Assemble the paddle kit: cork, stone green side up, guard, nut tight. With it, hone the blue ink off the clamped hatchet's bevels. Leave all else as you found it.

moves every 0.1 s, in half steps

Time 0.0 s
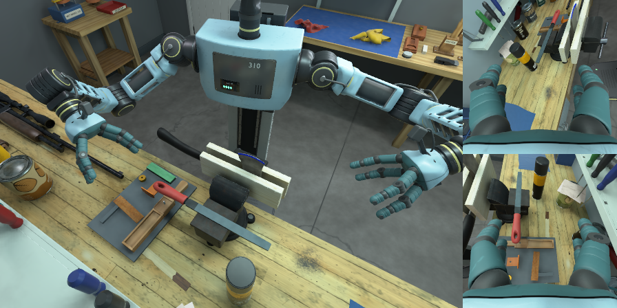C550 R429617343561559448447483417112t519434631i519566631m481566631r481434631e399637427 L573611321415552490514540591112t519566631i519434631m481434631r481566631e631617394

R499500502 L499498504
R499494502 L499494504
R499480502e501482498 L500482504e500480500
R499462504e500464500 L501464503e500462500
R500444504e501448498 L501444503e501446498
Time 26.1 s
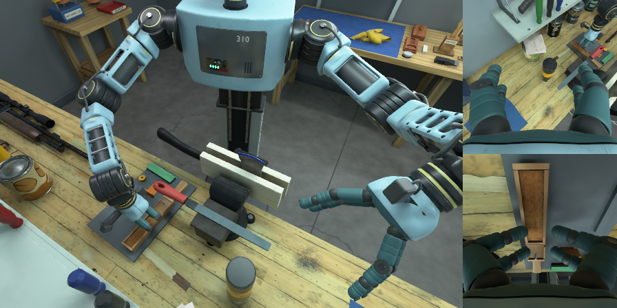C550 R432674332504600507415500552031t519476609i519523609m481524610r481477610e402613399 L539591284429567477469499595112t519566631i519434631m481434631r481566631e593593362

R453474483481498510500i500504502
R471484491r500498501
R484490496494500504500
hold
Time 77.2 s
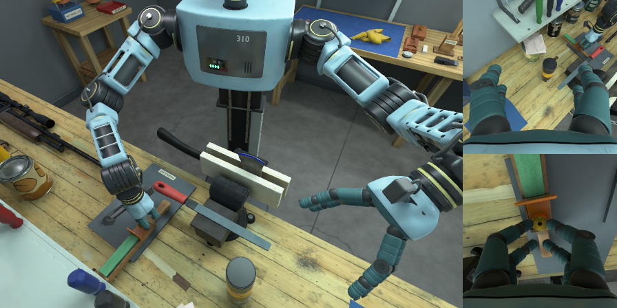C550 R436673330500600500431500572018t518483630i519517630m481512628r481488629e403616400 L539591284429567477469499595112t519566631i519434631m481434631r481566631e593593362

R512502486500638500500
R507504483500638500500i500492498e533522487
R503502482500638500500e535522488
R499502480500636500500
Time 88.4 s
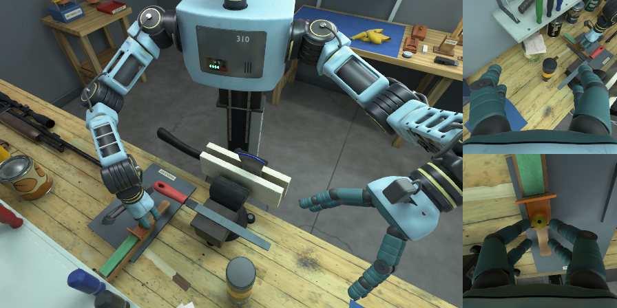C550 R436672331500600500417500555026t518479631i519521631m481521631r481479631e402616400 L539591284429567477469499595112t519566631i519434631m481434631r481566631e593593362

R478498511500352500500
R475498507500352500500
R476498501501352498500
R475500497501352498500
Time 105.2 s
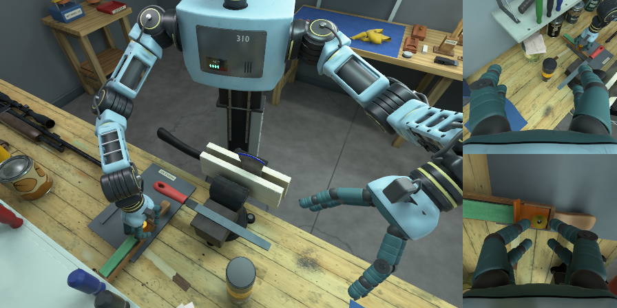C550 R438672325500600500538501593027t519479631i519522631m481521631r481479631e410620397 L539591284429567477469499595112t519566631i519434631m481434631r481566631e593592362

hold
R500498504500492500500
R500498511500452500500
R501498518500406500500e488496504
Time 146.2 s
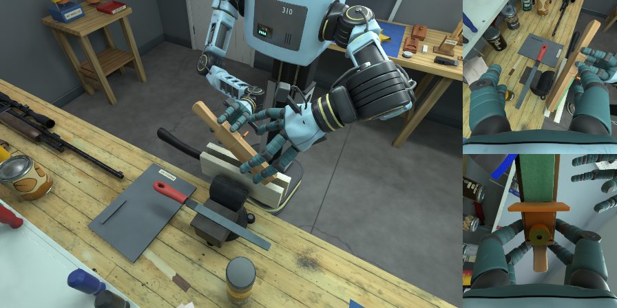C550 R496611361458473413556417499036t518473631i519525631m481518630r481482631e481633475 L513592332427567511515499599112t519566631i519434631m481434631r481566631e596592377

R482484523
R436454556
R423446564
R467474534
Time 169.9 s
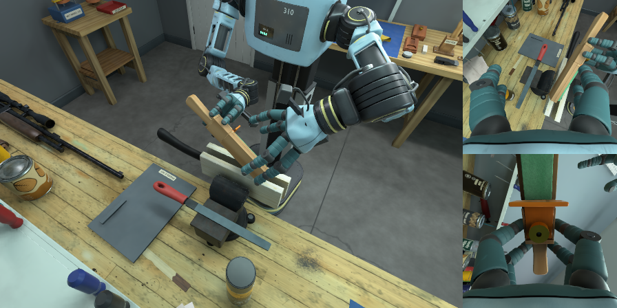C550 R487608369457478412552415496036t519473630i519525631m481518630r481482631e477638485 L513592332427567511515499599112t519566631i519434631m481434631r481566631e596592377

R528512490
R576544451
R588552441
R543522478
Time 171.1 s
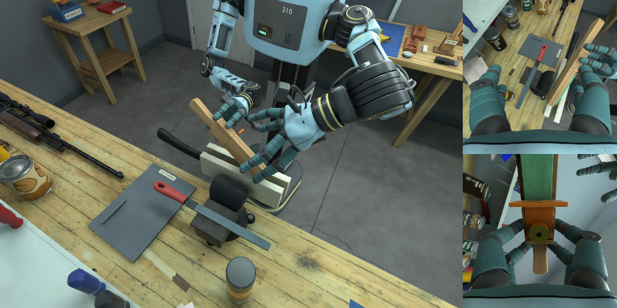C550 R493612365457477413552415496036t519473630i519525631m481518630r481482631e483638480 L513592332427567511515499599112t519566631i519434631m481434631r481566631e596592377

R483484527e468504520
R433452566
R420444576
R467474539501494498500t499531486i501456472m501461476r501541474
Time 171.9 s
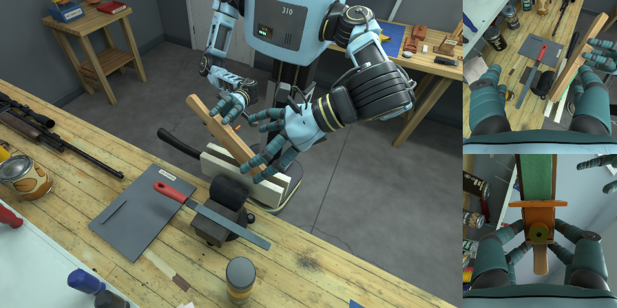C550 R490609367457478412552415496036t518473630i519525631m481518630r481482631e480639483 L513592332427567512515499599112t519566631i519434631m481434631r481566631e596592377

R509502506
hold
hold
R528518490
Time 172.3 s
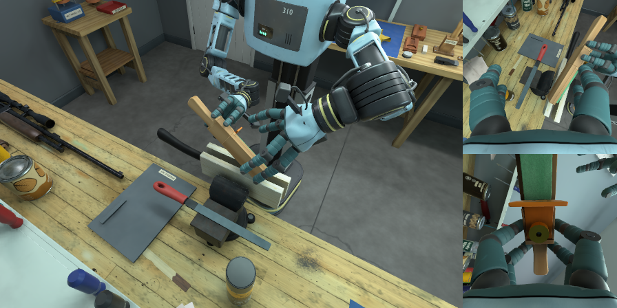C550 R490610367457478412552415496036t518473630i519525631m481518630r481482631e480639483 L513592332427567511515499599112t519566631i519434631m481434631r481566631e596592377

R543530478501496498500
R518516499501498496500
R476488533e471506525
R435464566501498496500e438510553
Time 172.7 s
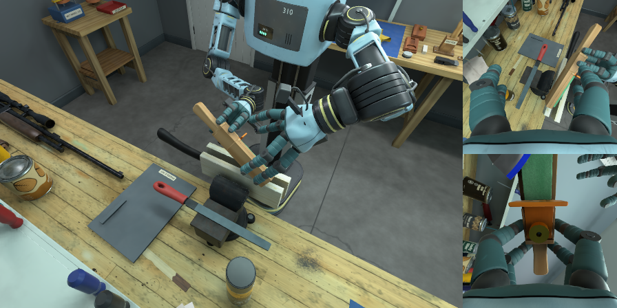C550 R493612365456478413551414496036t518473630i519525631m481518630r481482631e483639481 L513592331427567512515499599112t519566631i519434631m481434631r481566631e596592377

R421458578
R459482548500498496500
R512514503500498496500
R555540464
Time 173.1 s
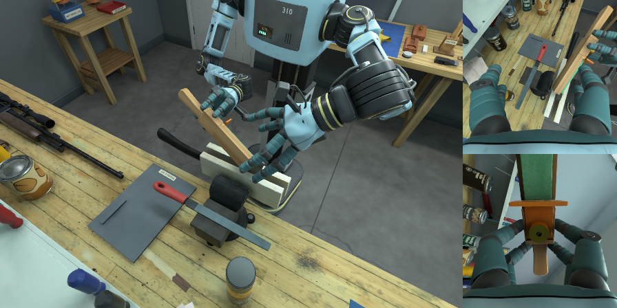C550 R484608373454478414549413496036t518473630i519525631m481518630r481482631e477640487 L512591332427567511515500599112t519566631i519434631m481434631r481566631e596592377

R568548454501498496500
R531524487
R479490530
R436462567e440510553
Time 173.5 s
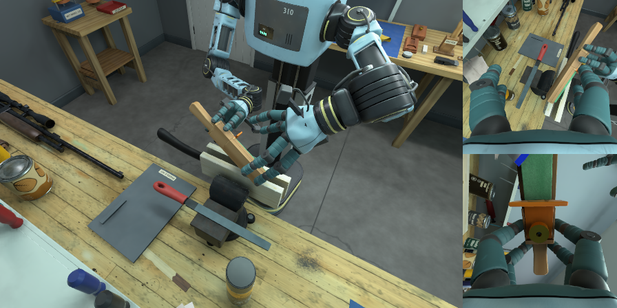C550 R490613368453478414548413496036t518473630i519525631m481518630r481482631e482640484 L513592331426567512515499599112t519566631i519434631m481434631r481566631e596592377

R423452579501496498500e431506559
R468476541
R526512489
R574540445
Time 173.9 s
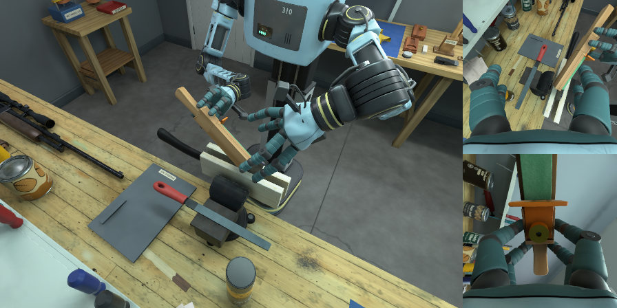C550 R482609375453478415548412496036t518473630i519525631m481518630r481482631e477641489 L512591333427567511515500599112t519566631i519434631m481434631r481566631e596592377

R588548436
R542520476
R484484528e471502523
R436456569
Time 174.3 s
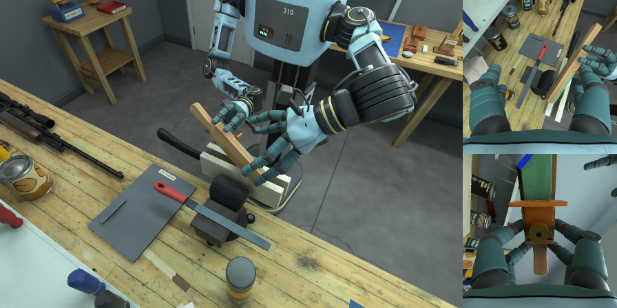C550 R490614367453478415548413496036t518473630i519525631m481518630r481482631e483640484 L513592331426567512515499599112t519566631i519434631m481434631r481566631e596592377

R422448581
R468474541
R526510489
R574540445
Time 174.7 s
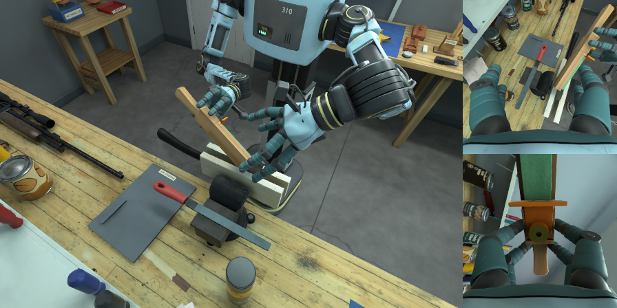C550 R482609375453478415548412496036t518473630i519525631m481518630r481482631e477641489 L512591333427567511515500599112t519566631i519434631m481434631r481566631e596592377

R586548435
R542520476
R484484528e470504522
R436456569
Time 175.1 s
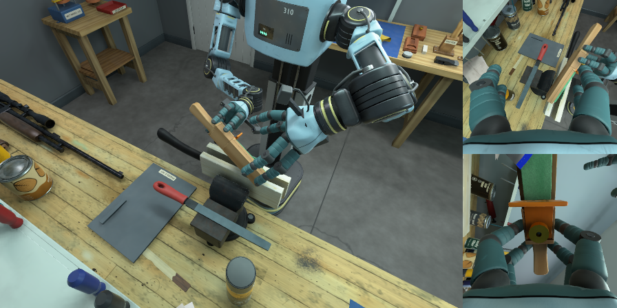C550 R490614368453478415548413496036t518473630i519525631m481518630r481482631e483640484 L513592331426567512515499599112t519566631i519434631m481434631r481566631e596592377

R423448579503494499500
R467476540
R526512489
R573540447
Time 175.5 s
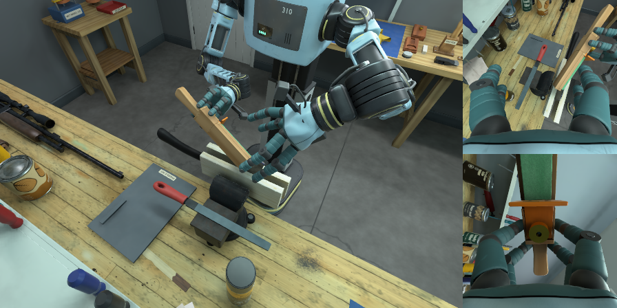C550 R482609375453478414548412496036t518473630i519525631m481518630r481482631e477641489 L512591332427567511515500599112t519566631i519434631m481434631r481566631e596592377

R588548436
R544520477e517492479
R484484528
R436456569
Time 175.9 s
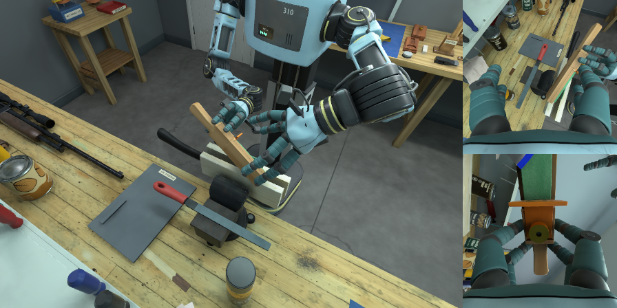C550 R490614367453479414549413495036t518473630i519525631m481518630r481482631e483640484 L513592331426567512515499599112t519566631i519434631m481434631r481566631e596592377

R422448581
R468474541
R526512489
R574540445e546490450
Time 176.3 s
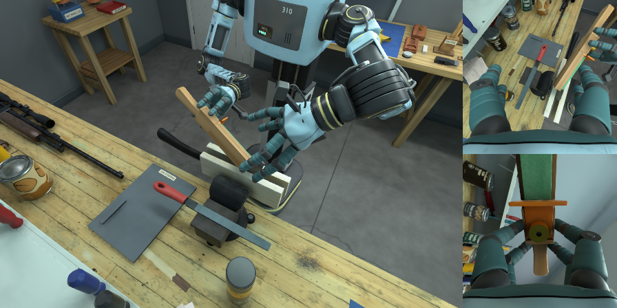C550 R482609375453478414548412495036t518473630i519525631m481518630r481482631e478641489 L512591333427567511515500599112t519566631i519434631m481434631r481566631e596592377

R586548435
R542520476
R484484528
R436456569
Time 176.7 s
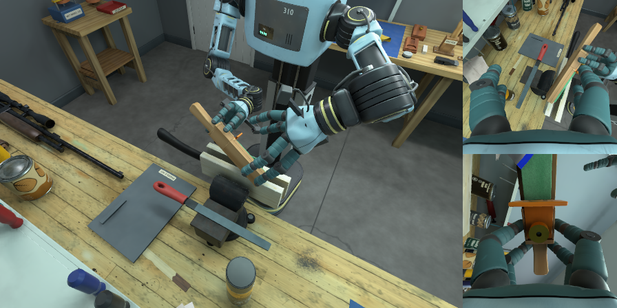C550 R490614367453479414549413495036t518473630i519525630m481518630r481482631e483640484 L513592331426567512515499599112t519566631i519434631m481434631r481566631e596592377

R422448576499498497500
R463474533494506498500e480500511
R516506481492510499500
R540518460493510501500
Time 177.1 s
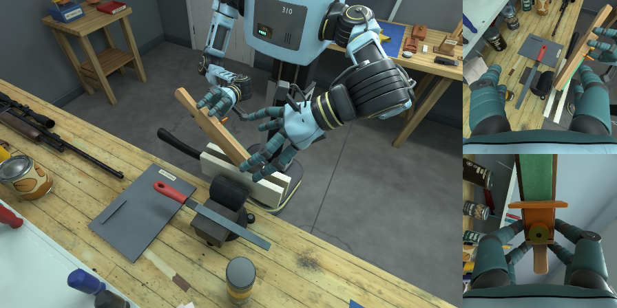C550 R481609374450477417548412496035t518473630i519525630m481518630r481482631e479641488 L512591333427567511515500599112t519566631i519434631m481434631r481566631e596592377

R532514470
R513504490
hold
R497498507501498498500
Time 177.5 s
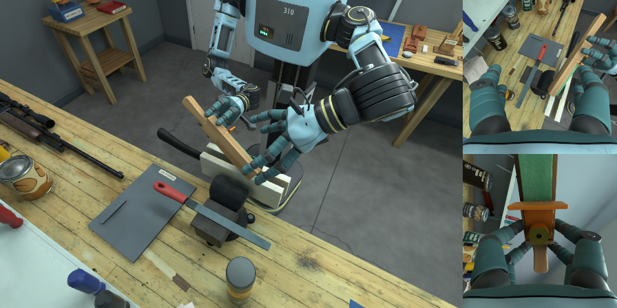C550 R486611370448475418548413496035t518473630i519525630m481518630r481482631e483640484 L513592332427567512515499599112t519566631i519434631m481434631r481566631e596592377

hold
hold
hold
R532516485503490497500
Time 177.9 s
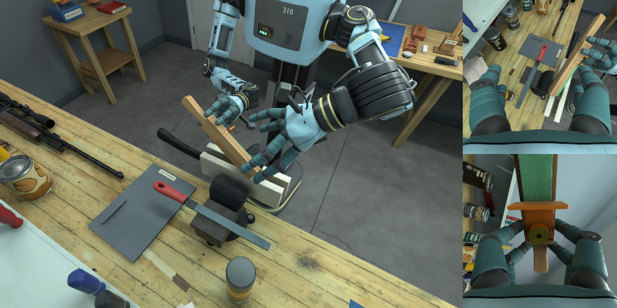C550 R486611370449476418548413495035t518473630i519525630m481518630r481482631e483640484 L513591332427567511515499599112t519566631i519434631m481434631r481566631e596592377

R555530477508480497500
R529514499508480497500
R481482536
R439458571
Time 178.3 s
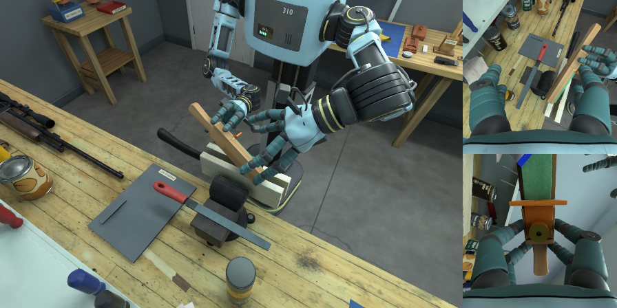C550 R489614368455480413548412496036t518473630i519525630m481518630r481482631e482640485 L513592331427567512515499599112t519566631i519434631m481434631r481566631e596592377

R428448579e432506561
R470474544e465500527
R525510491501496498500e511494483
R573540447e550492451
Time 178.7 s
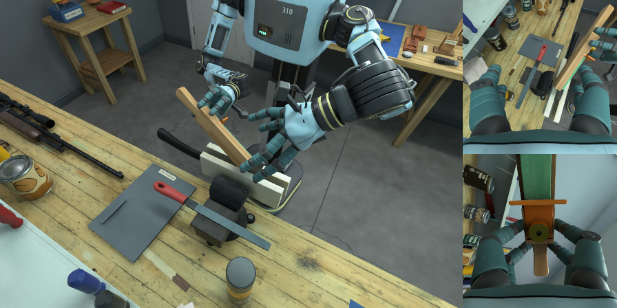C550 R482609375455479413547412496036t518473630i519525630m481518630r481482631e477641490 L512591333427567511515500599112t519566631i519434631m481434631r481566631e596592377

R586548435e557488443
R545522475
R485486526
R438456570
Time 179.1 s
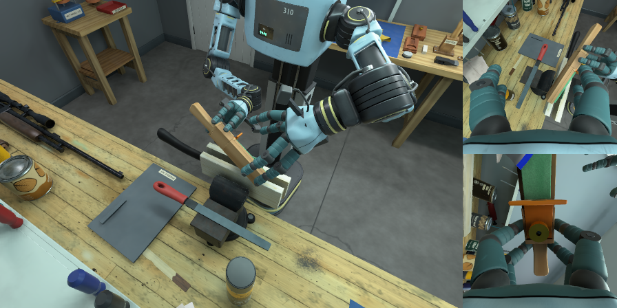C550 R490614368455480413547412496036t518473630i519525630m481518630r481482631e483640485 L513592331426567512515499599112t519566631i519434631m481434631r481566631e596592377

R422448581
R468476543
R526512489
R575540446e546490450
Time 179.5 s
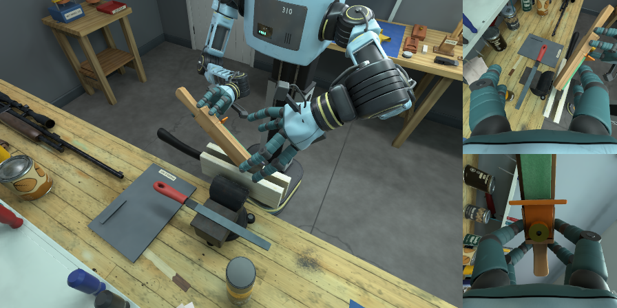C550 R482609375454480413547412496036t518473630i519525630m481518630r481482631e478642490 L512591333427567511515500599112t519566631i519434631m481434631r481566631e596592377

R588548436
R542520476
R484486528
R436456569
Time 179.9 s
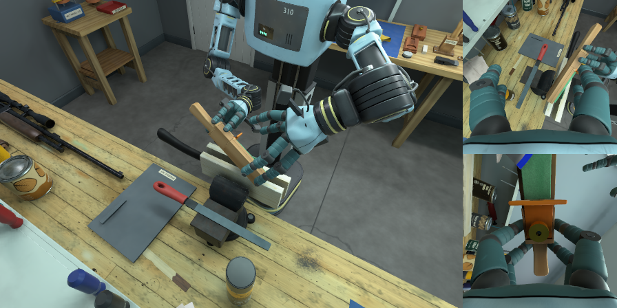C550 R490614368455480413547412496036t518473630i519525630m481518630r481482631e483641485 L513592331426567512515499599112t519566631i519434631m481434631r481566631e596592377

R423448579
R468476541501494498500
R528512490e509496482
R575542446
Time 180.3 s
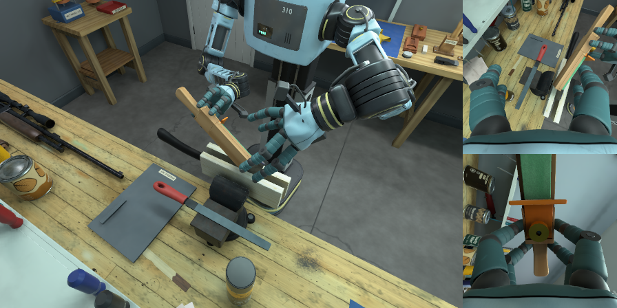C550 R482609375455480413547412496036t518473630i519525630m481518630r481482631e478642490 L512591333427567511515500599112t519566631i519434631m481434631r481566631e596592377

R588548436
R543520474
R484484528
R436456569
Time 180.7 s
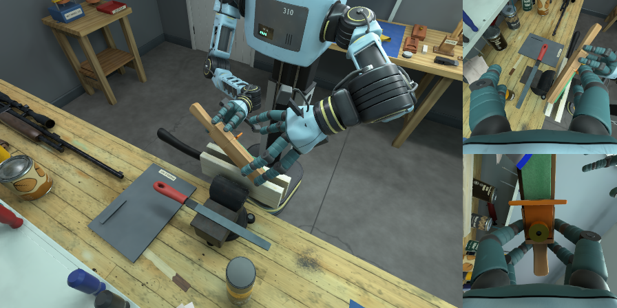C550 R490614368455480413547412496036t518473630i519525630m481518630r481482631e483641485 L513592331426567512515499599112t519566631i519434631m481434631r481566631e596592377

R422448581e430504562
R468476541
R528512490
R575542446
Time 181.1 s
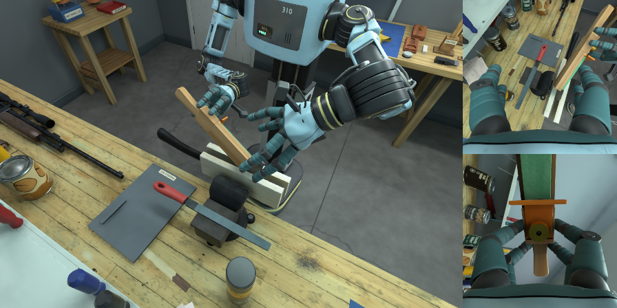C550 R482609375455480413547412496036t518473630i519525630m481518630r481482631e478641490 L512591333427567511515500599112t519566631i519434631m481434631r481566631e596592377

R588548436
R543520474
R485484526
R436458569e435508556
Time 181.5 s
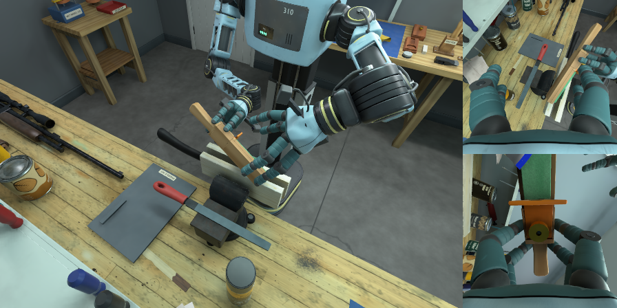C550 R490614368455480413547412496036t518473630i519525630m481518630r481482631e484641485 L513592331426567512515499599112t519566631i519434631m481434631r481566631e596592377

R422448581e428506562
R468476541
R528512490
R575542446
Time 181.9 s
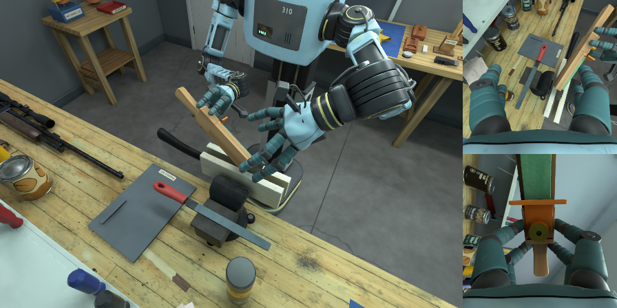C550 R482609375455480413547412496036t518473630i519525630m481518630r481482631e478642490 L512591333427567511515500599112t519566631i519434631m481434631r481566631e596592377

R588548436
R543520474
R485484526504492500500e470502522
R436458569e435508556
